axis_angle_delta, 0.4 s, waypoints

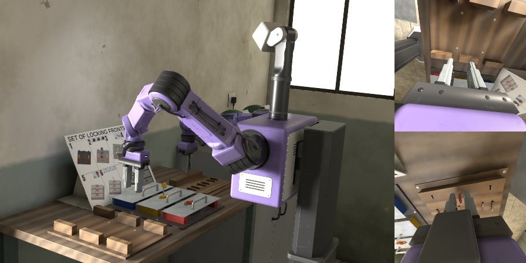R 600 -385 64, 0 0 -100, -3 -100 0, 22. L 450 240 158, 0 0 -100, 100 -5 0, 36. Base. Camera -502 1572 667, 47 -86 -19, -87 -48 6

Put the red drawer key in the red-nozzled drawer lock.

right position: 0.0 0.0 -0.1; gripper: 0.0
left position: 0.0 0.0 0.0
base: 0.0 0.0 0.0
